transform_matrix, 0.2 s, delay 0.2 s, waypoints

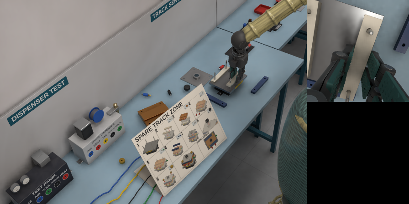R 656 -195 95, 5 0 -100, -98 -18 -5, 23. Base. Camera -333 953 1440, 60 -38 -70, -62 -78 -11
matrix: 0.182 -0.982 0.047 0.656 -0.983 -0.182 0.005 -0.195 0.004 -0.047 -0.999 0.095; gripper: 0.023
base: 0.000 0.000 0.000

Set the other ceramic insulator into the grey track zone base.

matrix: 0.184 -0.982 0.041 0.656 -0.983 -0.183 0.012 -0.196 -0.004 -0.042 -0.999 0.085; gripper: 0.000
